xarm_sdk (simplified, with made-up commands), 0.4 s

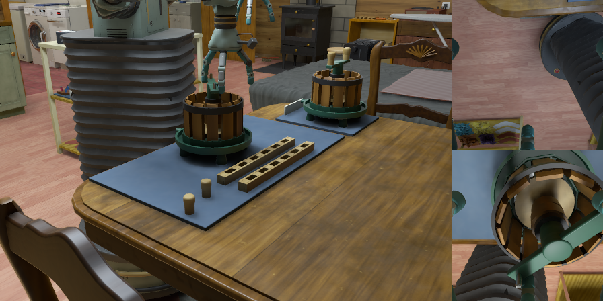R 417 -311 916, 0 0 -100, -83 -56 0, 138, tips 0 -76 146, 67 39 146, -66 39 146. L 414 197 1044, 0 0 -100, 0 -100 0, 142, tips 0 82 147, 71 -41 147, -71 -41 147. Base. Camera 664 -1477 1186, -19 91 -37, 98 20 -1
right.set_servo_cartesian([417.1, -310.6, 916.0, 179.9, 0.2, -56.2])
right.set_gripper_position(823)
right.move_thumb(0.0, -76.0, 146.4)
right.move_index(67.1, 39.0, 146.0)
right.move_middle(-66.3, 38.8, 146.3)
left.set_servo_cartesian([413.6, 197.4, 1043.9, 179.9, 0.0, 0.0])
left.set_gripper_position(850)
left.move_thumb(0.0, 82.0, 146.6)
left.move_index(71.1, -41.0, 146.5)
left.move_middle(-71.1, -41.0, 146.5)
base.move(0.0, 0.0, 0.0)

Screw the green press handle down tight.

right.set_servo_cartesian([422.1, -322.8, 916.3, 179.8, 0.2, -76.6])
right.set_gripper_position(815)
right.move_thumb(0.0, -76.6, 146.4)
right.move_index(65.3, 39.2, 147.0)
right.move_middle(-66.2, 37.9, 146.7)
left.set_servo_cartesian([413.3, 197.5, 1043.9, 180.0, 0.1, 0.0])
